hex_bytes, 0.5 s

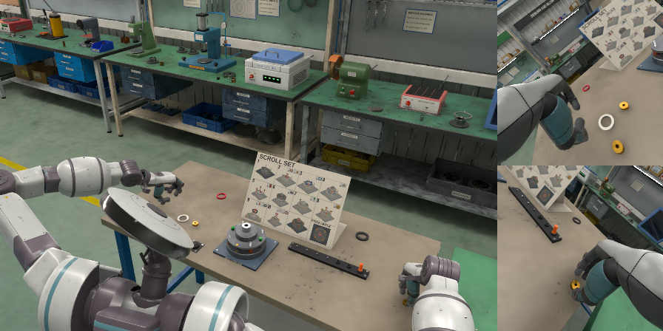R 528 1059 979, -1 100 0, 13 0 99, 30, tips 21 33 154, 33 83 155, 9 83 155. L -327 999 1466, 15 97 19, -71 24 -66, 10, tips 24 -37 133, 26 -80 136, 9 -54 93. Base. Camera 1104, 0 50 87, 100 0 0

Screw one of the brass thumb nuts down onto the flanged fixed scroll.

800800800800800800BDB80080080080080080080080080091C9F780B5E5872968E9A800800800800800800800800800800800800
